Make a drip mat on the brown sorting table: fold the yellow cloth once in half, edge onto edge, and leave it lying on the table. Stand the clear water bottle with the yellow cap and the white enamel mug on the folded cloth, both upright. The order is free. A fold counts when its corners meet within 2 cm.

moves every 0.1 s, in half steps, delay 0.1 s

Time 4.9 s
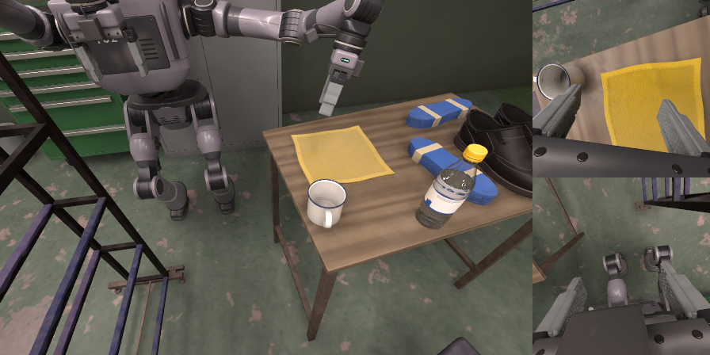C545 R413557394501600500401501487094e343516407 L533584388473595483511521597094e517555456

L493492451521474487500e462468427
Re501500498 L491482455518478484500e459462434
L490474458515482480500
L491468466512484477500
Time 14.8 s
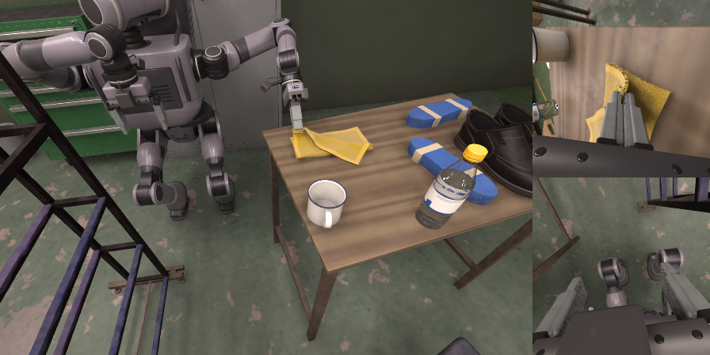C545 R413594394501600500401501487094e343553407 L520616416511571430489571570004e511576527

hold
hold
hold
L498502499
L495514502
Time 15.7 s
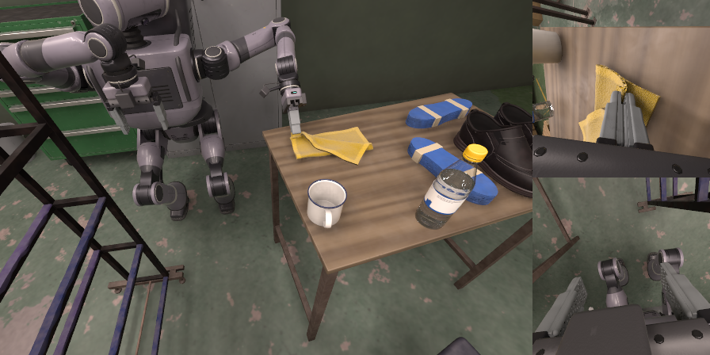C545 R413594394501600500401501487094e343553407 L519622418511571430489571570004e510576528

hold
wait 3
L502500501500500500527
hold
L500500500
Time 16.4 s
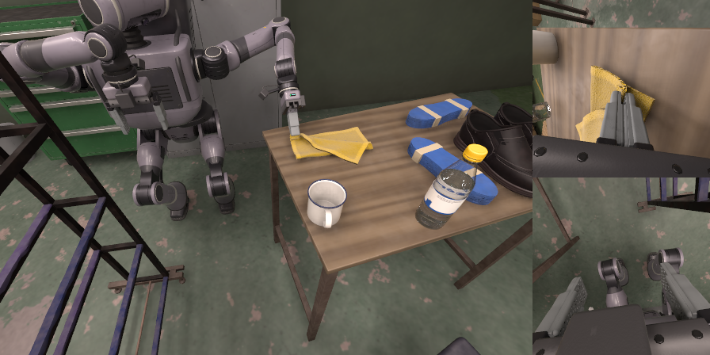C545 R413594394501600500401501487094e343553407 L518623418511571430489571570004e510576528

hold
hold
hold
L500488511
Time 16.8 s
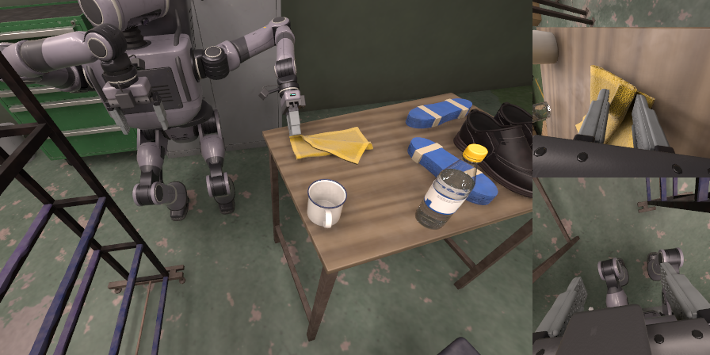C545 R413594394501600500401501487094e343553407 L518623418511571430489571570031e510576528

L500464530
L511452529506506496500
L532456507520516494500
L553468477530524491500
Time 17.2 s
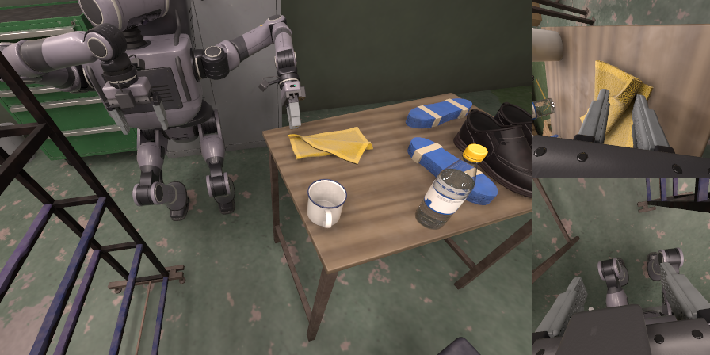C545 R413594394501600500401501487094e343553407 L520615423511573433493568573031e508574530

L567480451536530487500
L575488437537532485500
L579490434537530485500
L580490436537530485500
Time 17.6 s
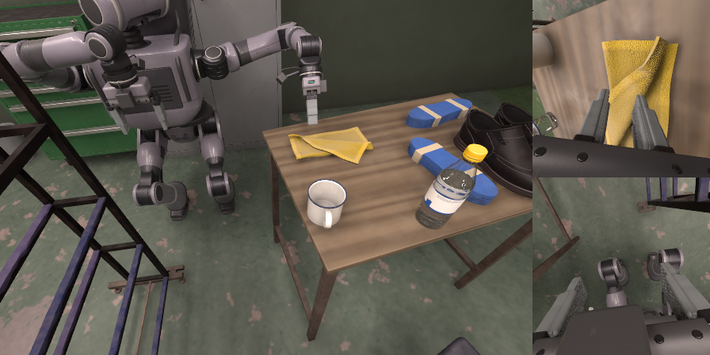C545 R413594394501600500401501487094e343553407 L533611414505586450513549586031e519578511

L578496440534528486500e514560327
L573502442534526486500e491532335
L563514449532526486500
L557524455531524485500
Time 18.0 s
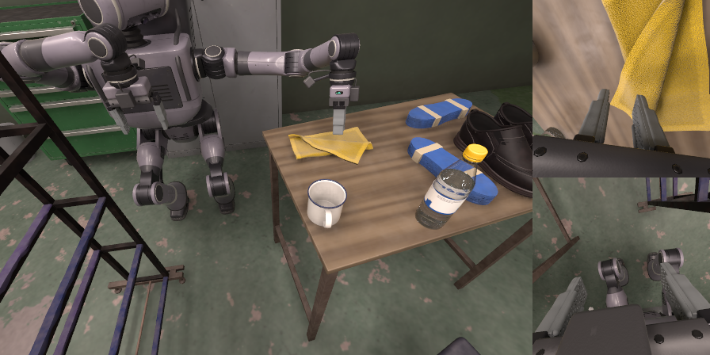C545 R413594394501600500401501487094e343553407 L551610399504597477539520590031e521589467

L547530466525520487500
L537530475520516489500
L523518488510508491500
hold
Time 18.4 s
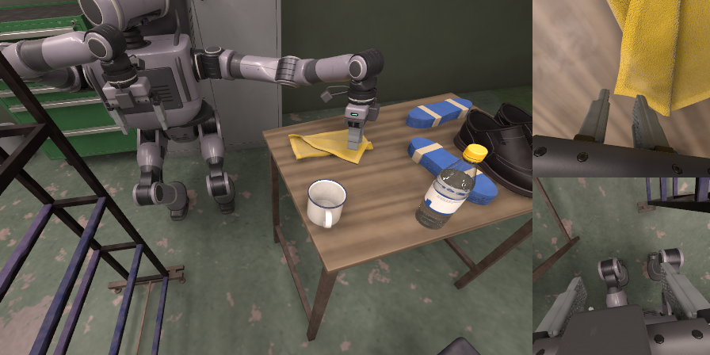C545 R413594394501600500401501487094e343553407 L559617393507600494553502585031e514585451

L506498501
hold
L504504500501498498500
L507520499
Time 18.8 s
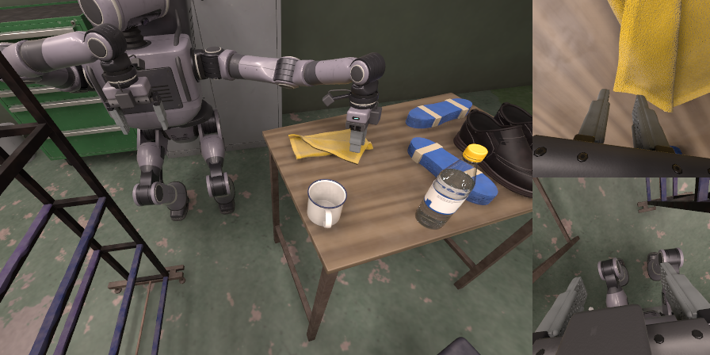C545 R413594394501600500401501487094e343553407 L560617393509599494553501585031e514585451

L509538500500496500500
L508546501
L506542501
L503530499
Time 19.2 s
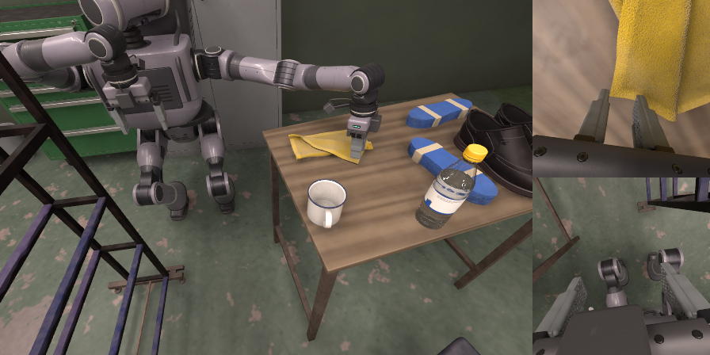C545 R413594394501600500401501487094e343553407 L562625393509599494551500586031e515589452

L502522501
L500512500
hold
hold
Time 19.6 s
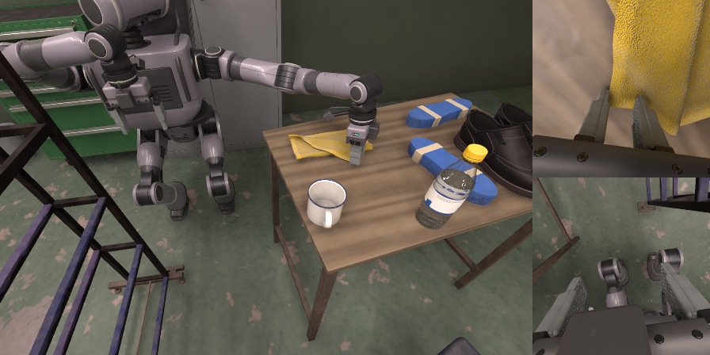C545 R413594394501600500401501487094e343553407 L562629393509599494551500586031e515590452

L500502500500500500490
L500502500500500500490
L500502500500500500490
hold
L500502500500500500490
L501502498500500500490
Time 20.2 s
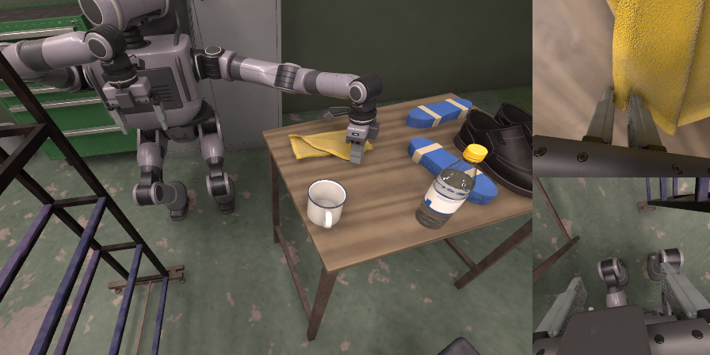C545 R413594394501600500401501487094e343553407 L562629393509599494551500586021e515591452

L501502498500500500490
L500502500500500500494
L500502500500500500495
L500502500500500500495
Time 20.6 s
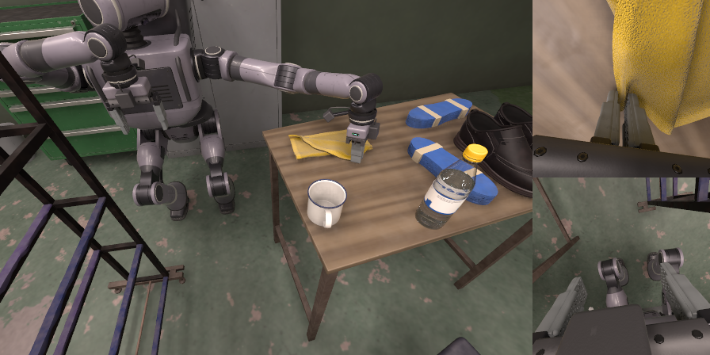C545 R413594394501600500401501487094e343553407 L562629393509599494551500586007e515591452

hold
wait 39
L500498500499500502500
L498478504489492504500
L498454510480484506500
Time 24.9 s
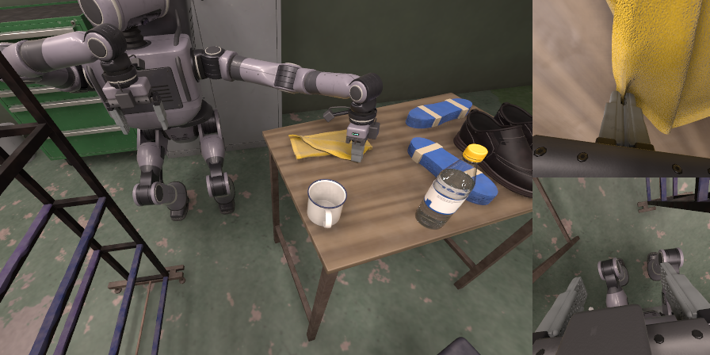C545 R413594394501600500401501487094e343553407 L562628393508599493550502586004e516590454

L500440520477480508500
L499440523476480509500
L498446530474480509500
L497452536474480509500
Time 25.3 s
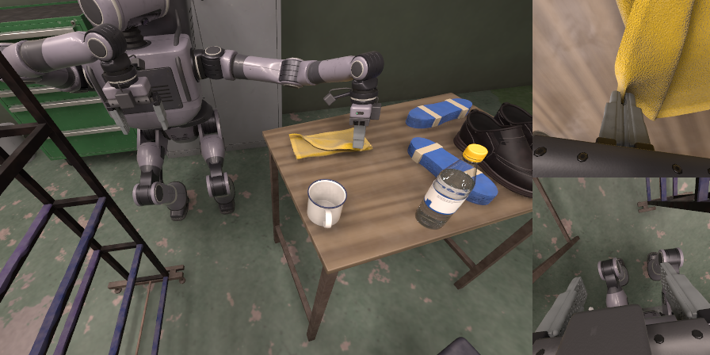C545 R413594394501600500401501487094e343553407 L562615397505597476536520591004e521590466

L499456543474480510500
L502466546474480510500
L506480546474480509500
L511492546474480509500
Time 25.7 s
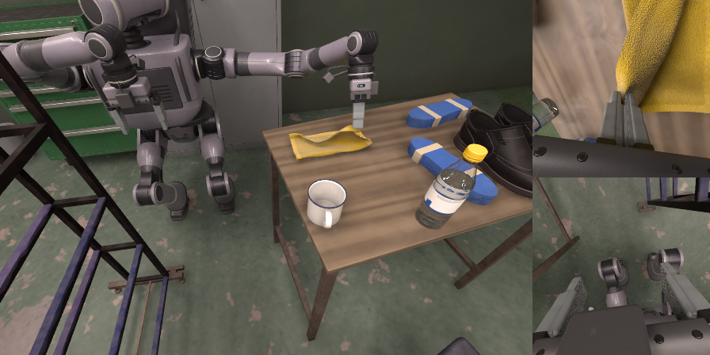C545 R413594394501600500401501487094e343553407 L562607406504592460522538590004e523589481

L515508546474480510500e487448610
L520520546474480510500e481456594
L526530546474478510500
L527532544474480509500
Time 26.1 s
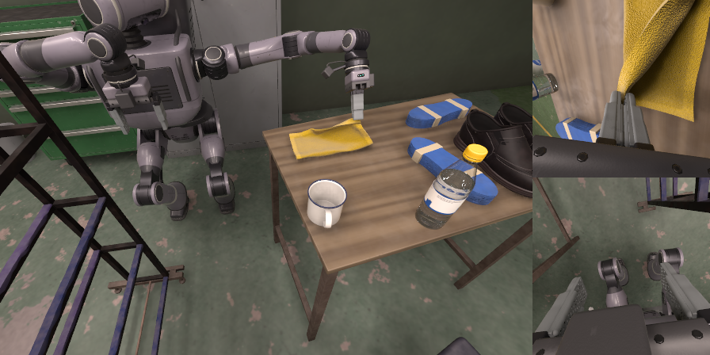C545 R413594394501600500401501487094e343553407 L566609417507581442503558581004e520578509

L524530541477482508500
L522526536480484506500
L513516521488490503500
hold
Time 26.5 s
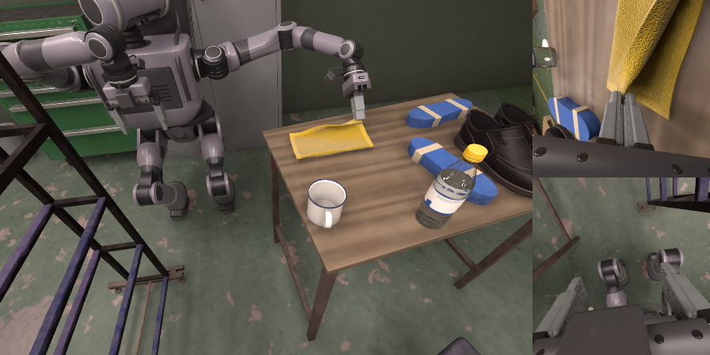C545 R413594394501600500401501487094e343553407 L570615425511571431490570571004e516577517

hold
hold
hold
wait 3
L502514512
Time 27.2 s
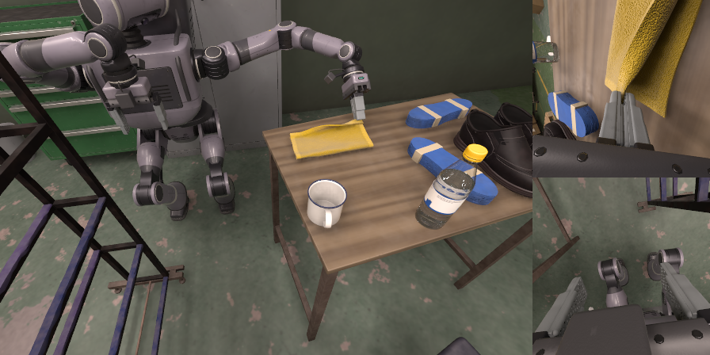C545 R413594394501600500401501487094e343553407 L571616426512570430489571569004e516577518

L501530522
L500532524
L500528520
L501516513
